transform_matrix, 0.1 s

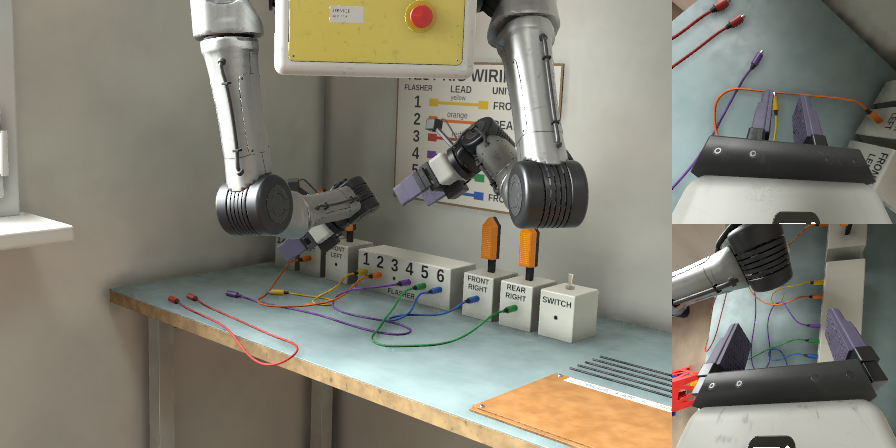R 239 -119 227, 41 68 -61, 80 -59 -12, 94. L 338 118 97, 26 73 -63, 95 -31 3, 27. Base. Camera -1452 137 456, 98 -6 -17, -6 -100 2
right matrix: 0.437 0.800 0.411 0.239 0.438 -0.588 0.680 -0.119 0.786 -0.117 -0.607 0.227; gripper: 0.094
left matrix: 0.169 0.951 0.257 0.338 0.605 -0.306 0.735 0.118 0.778 0.032 -0.628 0.097; gripper: 0.027
base: 0.000 0.000 0.000

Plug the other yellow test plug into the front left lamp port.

left matrix: 0.186 0.955 0.233 0.333 0.609 -0.298 0.735 0.116 0.771 0.005 -0.636 0.096
